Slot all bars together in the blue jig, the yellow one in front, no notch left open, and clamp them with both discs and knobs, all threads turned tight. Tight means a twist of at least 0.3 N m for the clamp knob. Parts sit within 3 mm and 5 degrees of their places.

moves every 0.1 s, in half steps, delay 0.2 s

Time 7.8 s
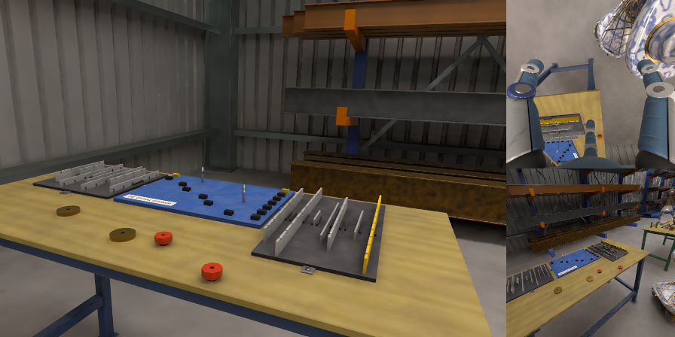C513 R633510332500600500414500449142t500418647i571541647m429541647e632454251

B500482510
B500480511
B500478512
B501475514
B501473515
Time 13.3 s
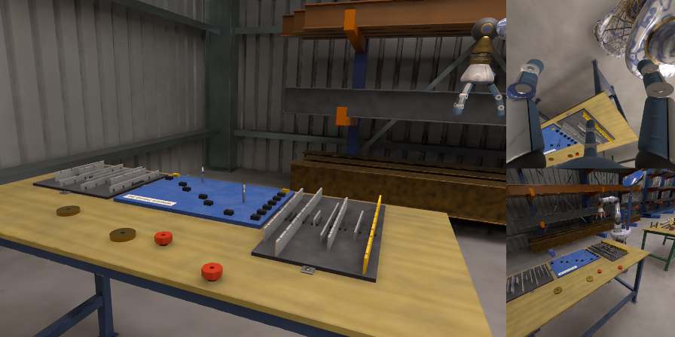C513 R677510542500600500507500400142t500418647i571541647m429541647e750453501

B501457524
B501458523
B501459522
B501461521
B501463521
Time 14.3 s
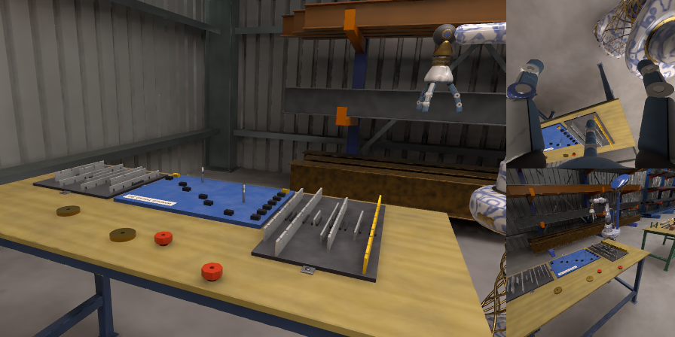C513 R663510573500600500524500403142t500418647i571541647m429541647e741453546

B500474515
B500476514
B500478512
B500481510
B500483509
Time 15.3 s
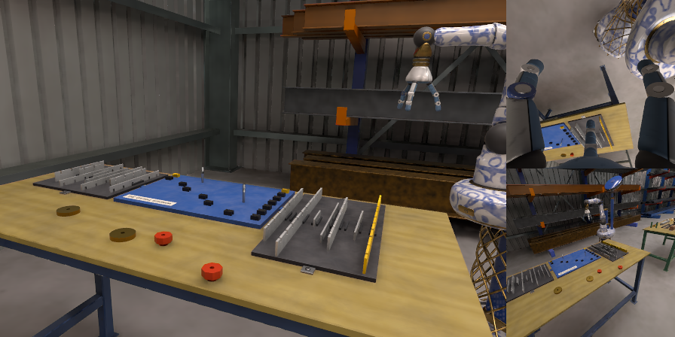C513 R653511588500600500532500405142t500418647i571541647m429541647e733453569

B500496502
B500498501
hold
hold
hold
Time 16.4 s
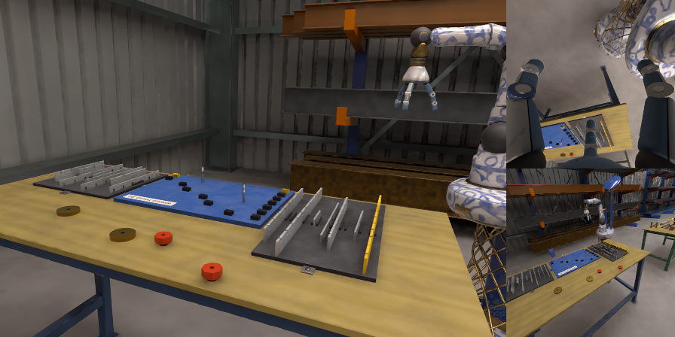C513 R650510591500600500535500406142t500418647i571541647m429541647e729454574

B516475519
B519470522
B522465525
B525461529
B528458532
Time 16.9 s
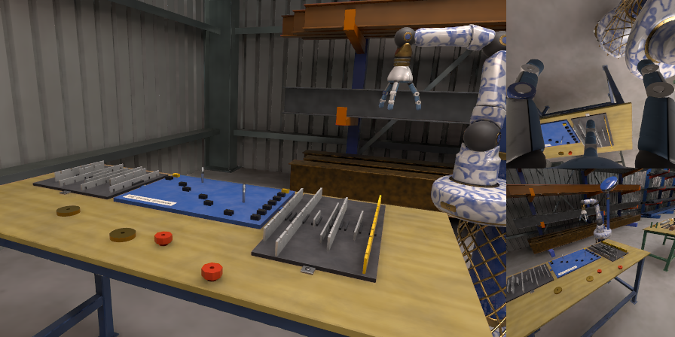C513 R634510595500600500541500409142t500418647i571541647m429541647e714454585

B531455534
B532451536
B534448539
B536446541
B538444542
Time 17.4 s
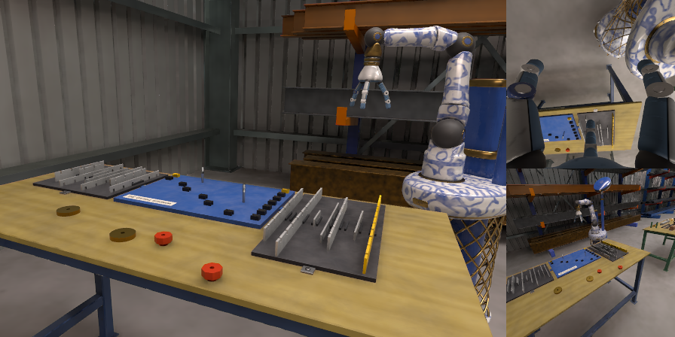C513 R608510599500600500552500415142t500418647i571541647m429541647e692454597

B539442544
B540440545
B541440545
B541440545
B541440546
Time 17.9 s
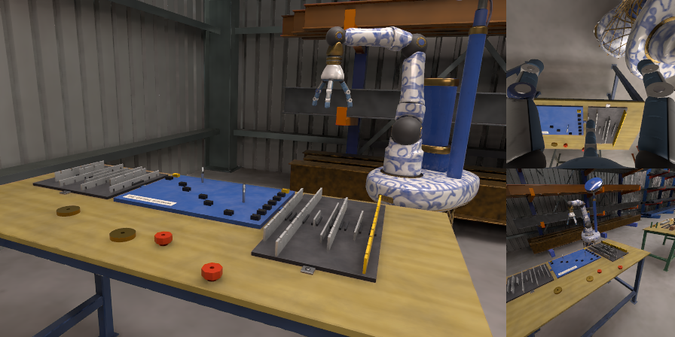C513 R571510600500600500565500424142t500418647i571541647m429541647e656454611

B541440546
B540440545
B539441544
B538443542
B537446541
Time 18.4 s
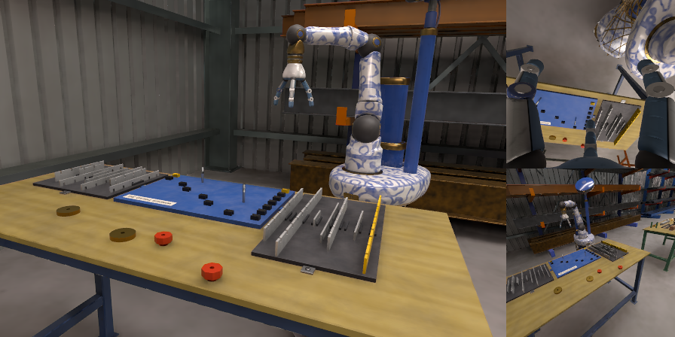C513 R530511593500600500578500438142t500418647i571541647m429541647e606453621

B535448539
B532451537
B530454535
B528457532
B526461529
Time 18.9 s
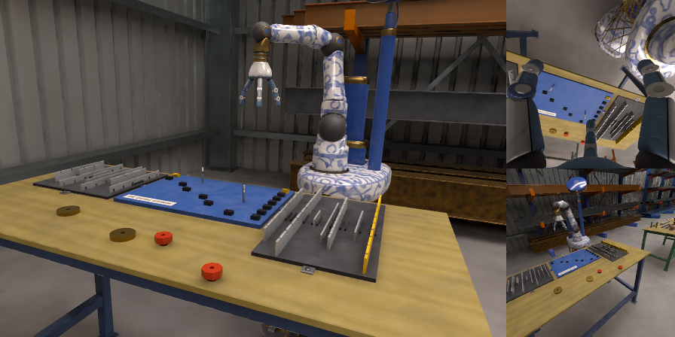C513 R499511583500600500587500450142t500418647i571541647m429541647e571453621

B523465526
B520469523
B516474520
B513479516
B510483512
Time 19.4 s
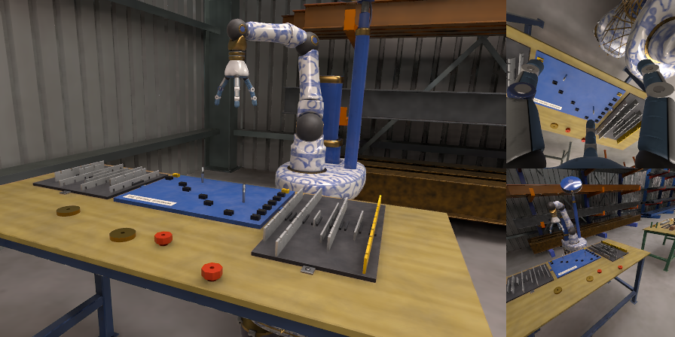C513 R481511574500600500591500458142t500418647i571541647m429541647e551453619

B507488508
B504494505
hold
hold
hold
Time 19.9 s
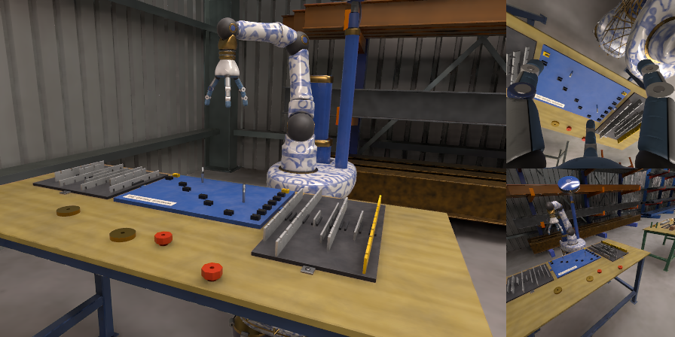C513 R475511571500600500592500461142t500418647i571541647m429541647e541453618

hold
hold
hold
R500492500e500492500
R500478500e500478500
R500464500e500464500
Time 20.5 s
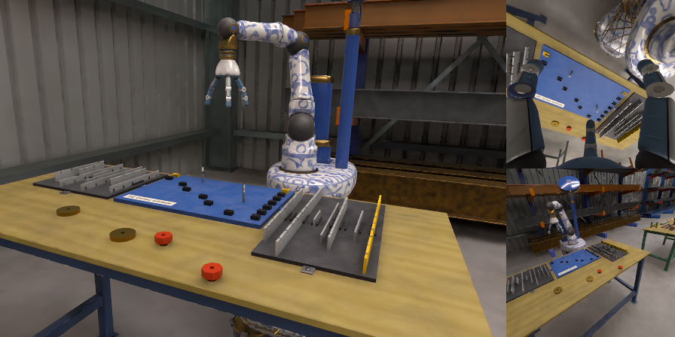C513 R475510571500600500592500461142t500418647i571541647m429541647e541453618

R500452500e500458500
R500446500e500458497
R500452500e500460497
R500462500e500460500
R500462500e500458500
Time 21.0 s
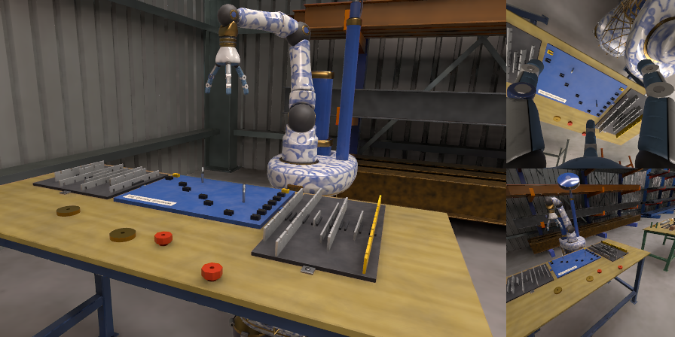C513 R475499571500600500592500461142t500418647i571541647m429541647e541445618

R500460500e500458500
R500458500e500458500
R500464500e499458502
R500474500e499462502
hold
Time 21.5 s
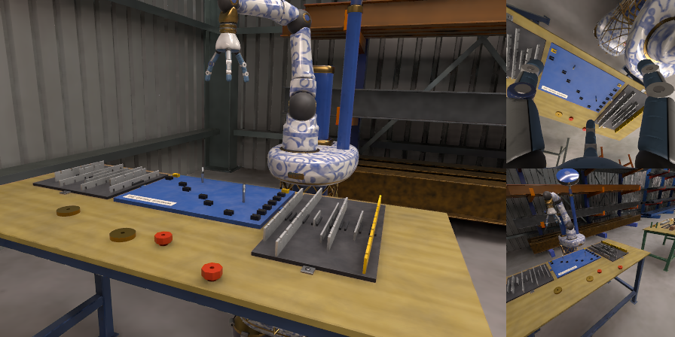C513 R475488571500600500592500461142t500418647i571541647m429541647e541433618

hold
hold
hold
R501498498
R507500490t500506500i495497500m505497500
R514500481t500512500i490494500m510494500
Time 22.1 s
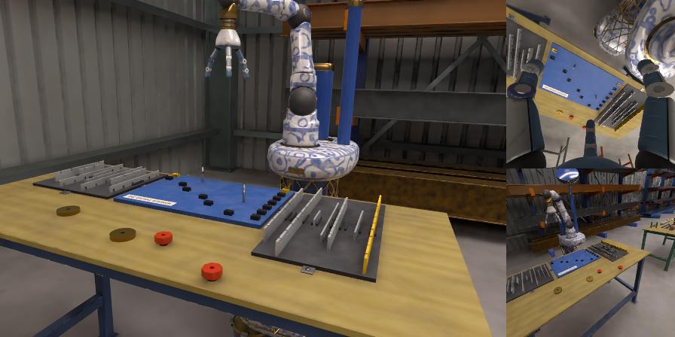C513 R475486571500600500592500461142t500418647i571541647m429541647e541429618

R520498473i490494500m510494500
R524498471t500509499i491495499m509495499
R517500480t500506500i491495500m509495500
Rt500506500i490495500m510495500
Rt500506500i490494500m510494500
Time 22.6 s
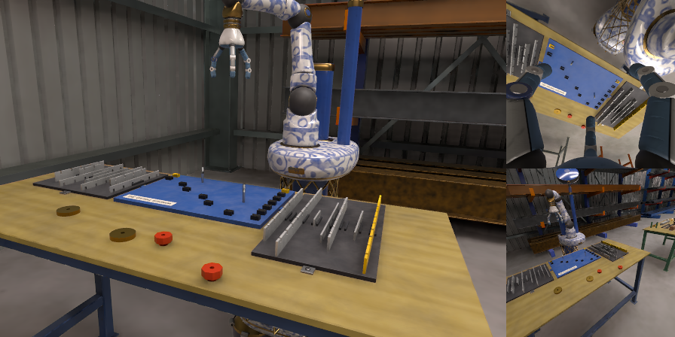C513 R479486566500600500592500461122t500430647i560534647m440534647e542428618

Rt500507500i490494500m510494500
Rt500507500i490494500m510494500
Rt500508500i490494500m510494500
Rt500508500i490494500m510494500
Rt500509500i490494500m510494500
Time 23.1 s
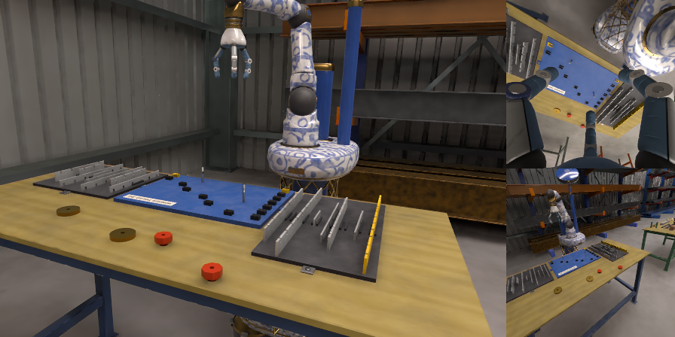C513 R480486565500600500592500461091t500441647i544526647m456526647e542428618

R500498497t500509500i489494500m511494500
R499496484500500503500t500509500i489494500m511494500
R497492460502502507500t500512500i489494500m511494500
R497488430504502511500t500512500i489494500m511494500
R501486398505502514500t500512500i489494500m511493500
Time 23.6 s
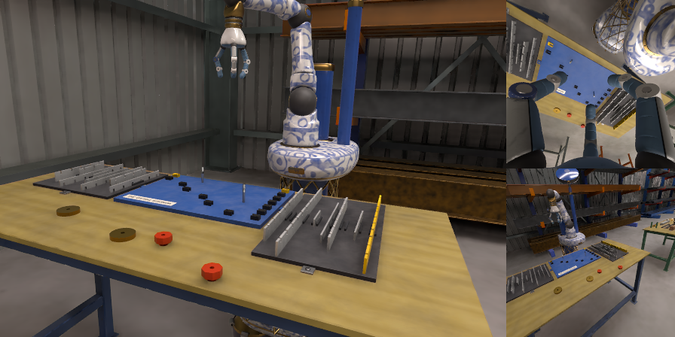C513 R480485563499600500592501461063t500453647i531518647m469518647e542428617

R510490370504502518500t500512500i489494500m511494500
R522500344501500518500t500512500i495497500m505497500
R540514320500498517500t500512500i496497500m504497500
R565534301498496516500t500510500i498499499m502499499
R592556294495496514500t500507497i488493494m512493494
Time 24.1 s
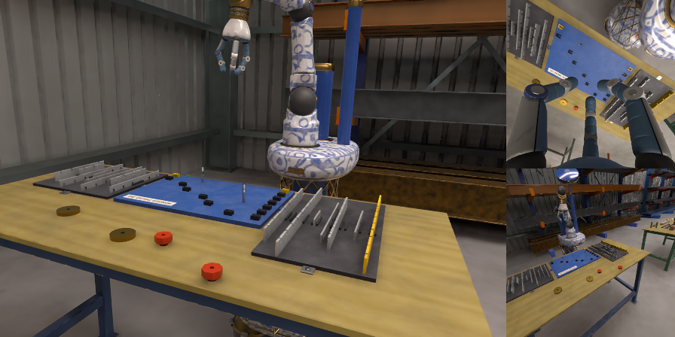C513 R483483529484599504590516460027t500473647i516510647m484510647e541425588

R620578297491494508500t500502500i499499500m501500500e520532367
R645602307490492500500t500503499i497498499m503498499e522544371
R663622327492494494500t500512495i489493493m511494493e528556376
R674632355491496488500t500500501i503502501m497502501e535564386
R678636386492498484500t500499501e536570402
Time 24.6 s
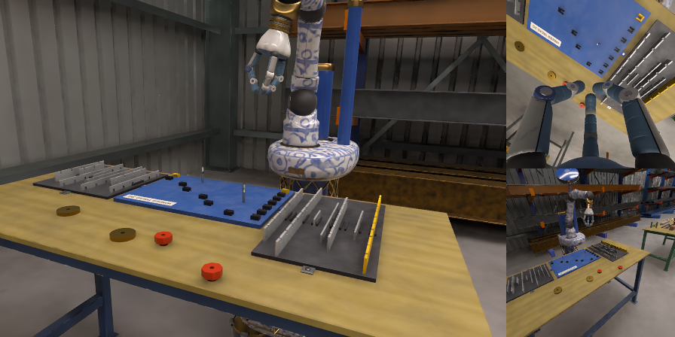C513 R509501480477597501591522464014t500481646i511506645m489507645e545432558

R674632418494500481500t500495503e535570416
R660622443497502480500t500499501e533566432
R639606465499504482500e528560446
R613586480500504483500
R583562490501504486500
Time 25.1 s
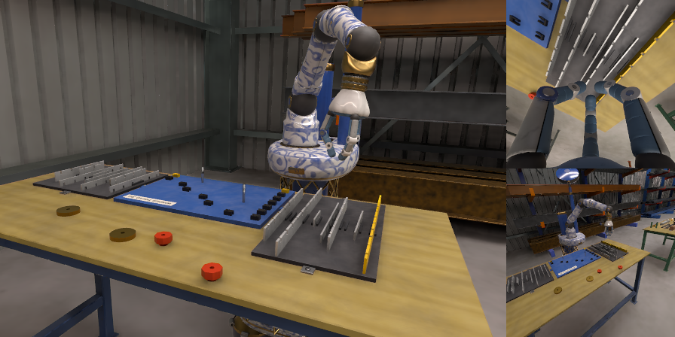C513 R556536452490599499593509463016t500483646i514508646m486508646e555451531

R551538496
R521516498499500494500
hold
hold
hold
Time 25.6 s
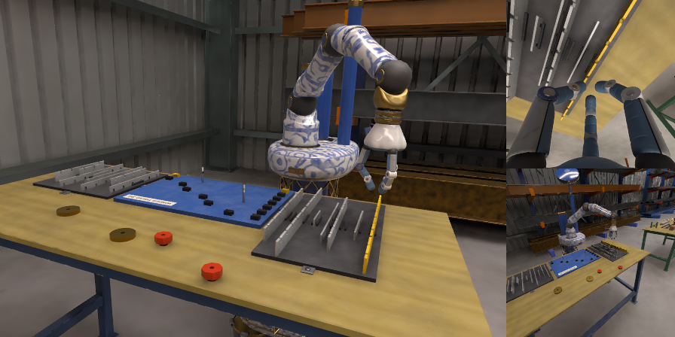C513 R576551450500600500592500461017t500484646i514508646m486508646e560461525

R500508500
R500520500
R500534500499502502500
R500546503
R499548502
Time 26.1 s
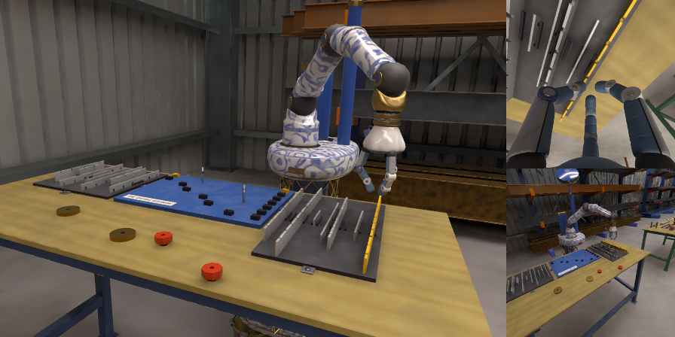C513 R576554450500600500592500461017t500484646i514508646m486508646e560462524

R500542500
R500530500
R500518500
R499510502
hold
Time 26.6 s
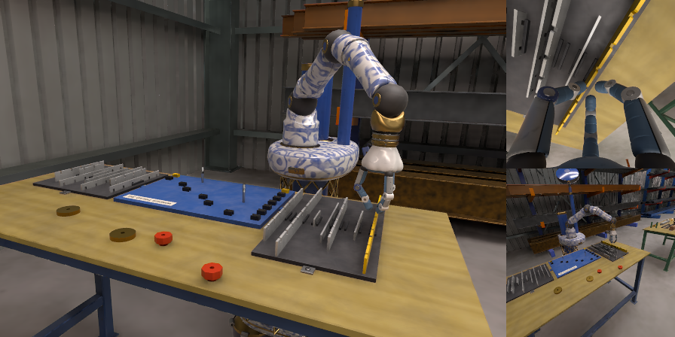C513 R576565450499600500592500460017t500484646i514508646m486508646e561466521

R500500500
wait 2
R503502502
R508506503500498497500
R508510503
R503514502
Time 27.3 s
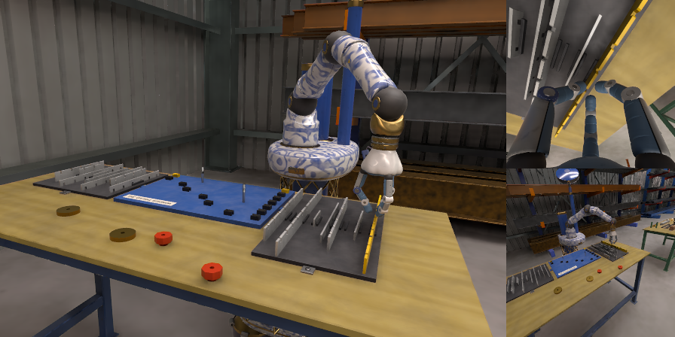C513 R576567450500600500592500460017t500484646i514508646m486508646e561466521

R502518501
R502518501
R500518500
R499518502
R499514502
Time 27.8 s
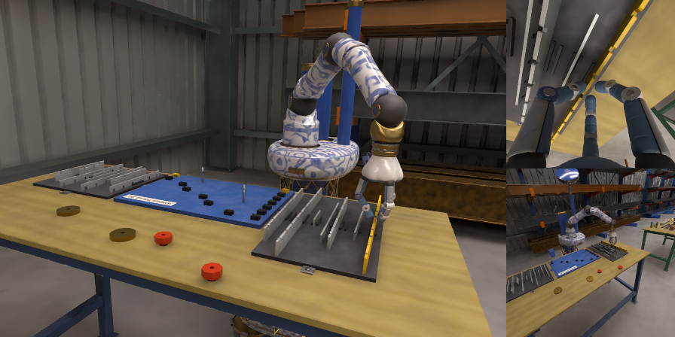C513 R577570450501600500592499461017t500484646i514508646m486508646e561468520

R500508500
hold
hold
hold
R500500500t500505500i496498500m504498500
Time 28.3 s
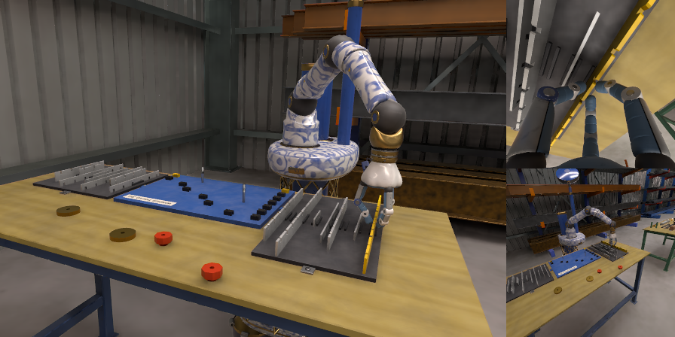C513 R577574451501600500592499461017t500484646i514508646m486508646e561469519

hold
hold
R500500500t500499500i496497500m504497500
Ri496497500m504497500
Ri496497500m504497500
Ri495497500m505497500
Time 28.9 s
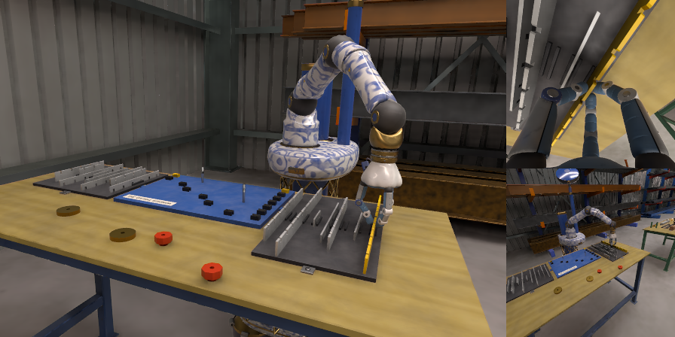C513 R577574451501600500592499461009t500486647i510506647m490506647e561469519

Ri500500499m505497500
Rt500510495i489493492m511493492
Rt500520489i478487482m522487482
R499498502t500527483i470483473m529483471
R500492500t500525484m528483473
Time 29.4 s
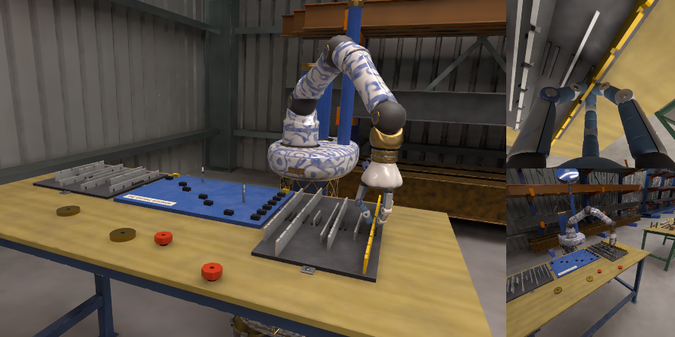C513 R577574450501600500592499461002t500486646i507504646m495503647e561470519

R500482500t500524485
R500468500
R499448502
R498432503500502500500
R489434512500510500500
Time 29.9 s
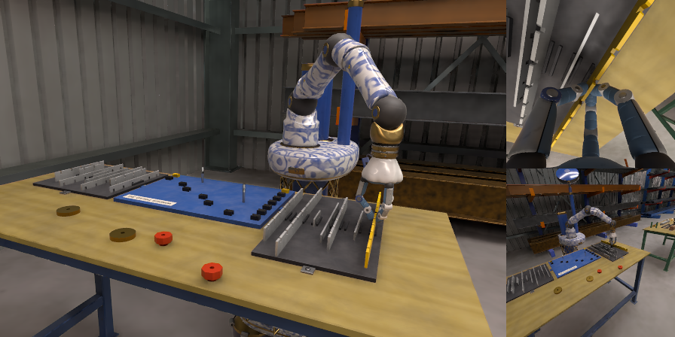C513 R577568451501600500592499461000t500488646i505503645m495503645e560466521

R476446525501516498500
R456460542501524498500
R437470560500530500500i472484475
R424480575502534501500
R416488582502536501500
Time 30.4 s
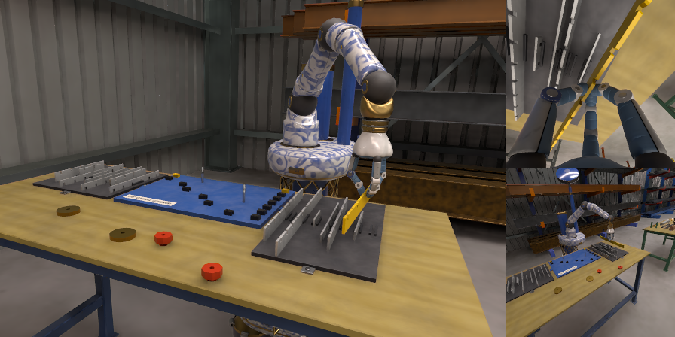C513 R568556459501600499584498445000t500488646i505503645m495503645e556453530

R416492582502538501500
R415490584502538501500
R415490584502538501500
R415490584503538500500
R415490584503538500500
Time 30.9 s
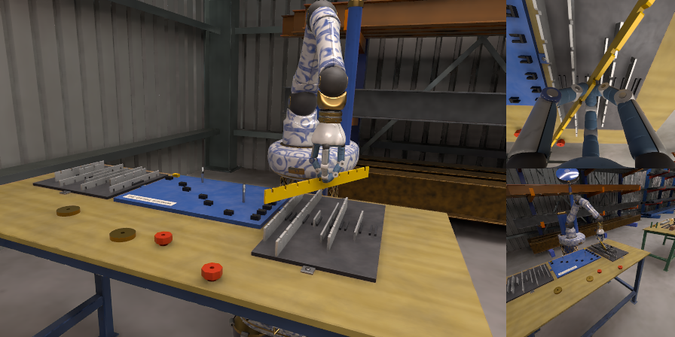C513 R547554479501600499563499422000t500488646i505503645m495503645e549441542

R413492582502538501500
R416492582502538501500
R416490582502538501500
R415490584502538501500
R415492584502538501500
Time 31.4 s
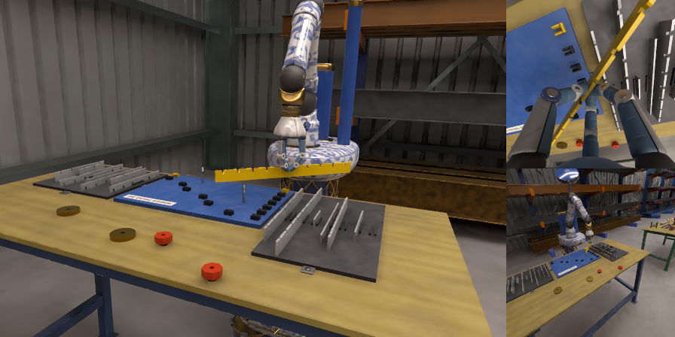C513 R524553501501600499531499405000t500488646i505503645m495503645e542433556

R416492582502536501500
R414490581502536501500
R414490581502538501500
R414492581502538501500
R418494579502536501500
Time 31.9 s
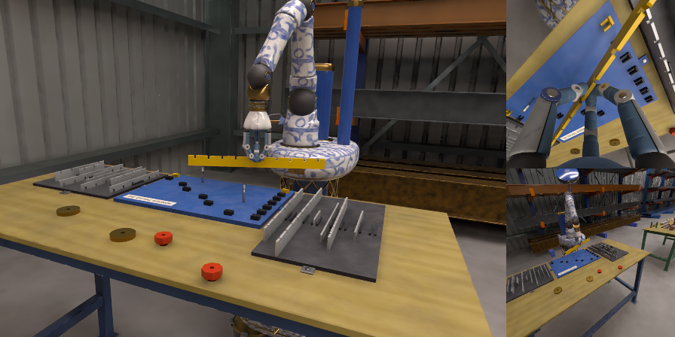C513 R500551524500600499496499400000t500488646i505503645m495503645e536429567

R423498572502534501500e478504499
R436508559502528501500
R451520546502522501500
R471538528502512501500
R487552510m528484474
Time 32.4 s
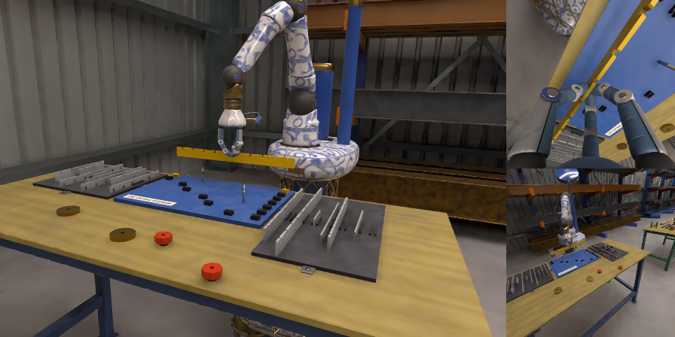C513 R480553542500600499465499406000t500488646i505503645m495503645e530429569

R496554502
R500548500500500500500
R500532500
R500516500
R500504500
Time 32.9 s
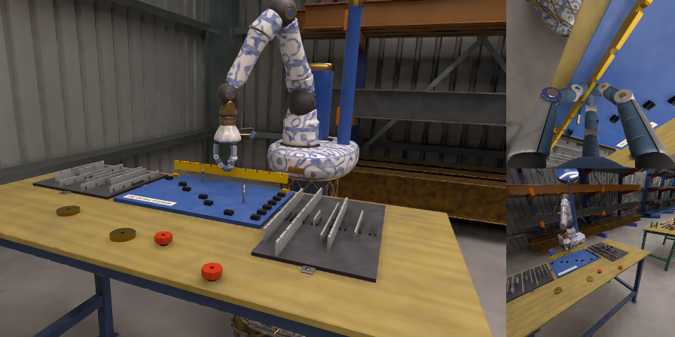C513 R477567545500600499462499408000t500488646i505503645m495503645e520435561

R500500500
hold
hold
hold
hold
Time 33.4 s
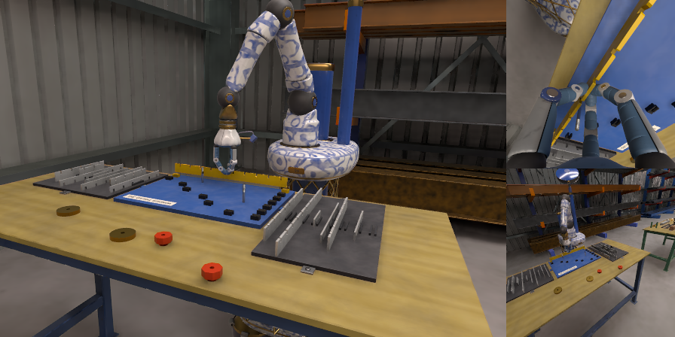C513 R477569545500600499462499408000t500488646i505503645m495503646e518436559

R500498500502498501500
R498502499506498502500
R500506497
R501508498
R500508503
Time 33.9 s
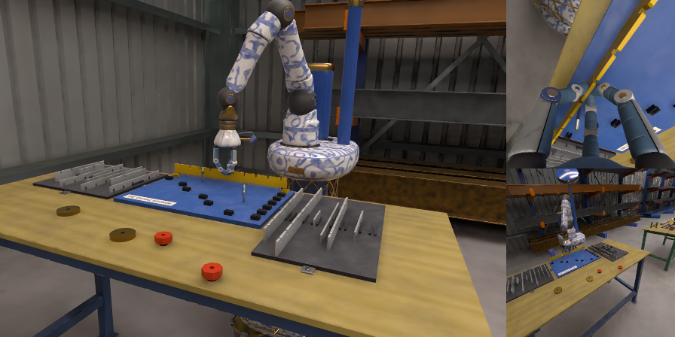C513 R477570544499600502463501407000t500488646i505503645m495503646e518437557

R500508503
R500506500
R500504500
R500502500
R500504500
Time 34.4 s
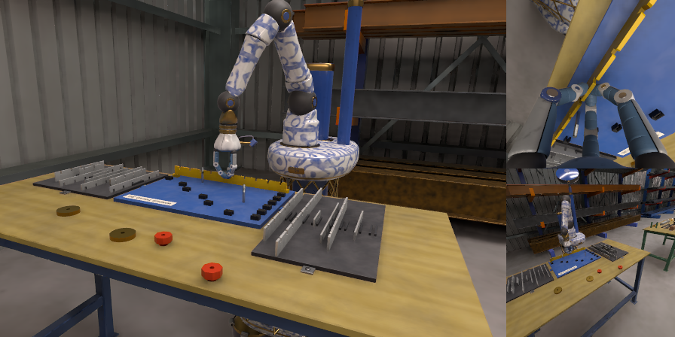C513 R477572545499600502463501407000t500488646i505503645m495503645e516439556

hold
hold
R500484500
R500472500
R502472501
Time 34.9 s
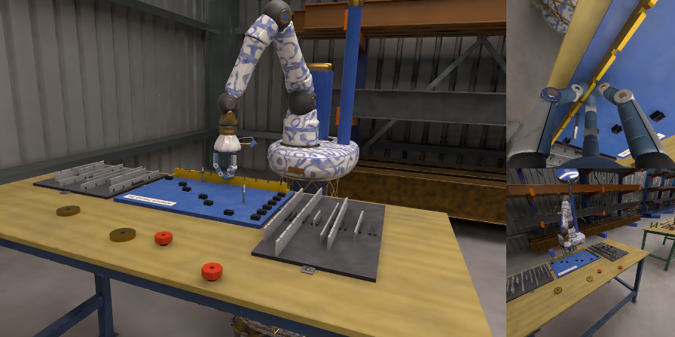C513 R477573545499600502463501407000t500488646i505503645m495503646e516439556

R500478500
R500486500
R500490500
hold
hold
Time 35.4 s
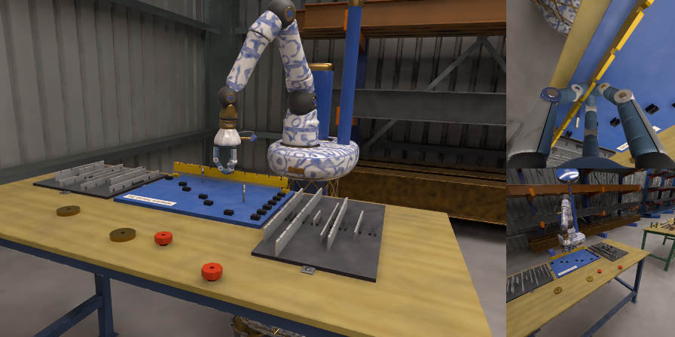C513 R477568545499600502463501407000t500488646i505503645m495503645e519436558

hold
R500502500498500499500
R500510500498502499500
R499512502500502497500
R502508501
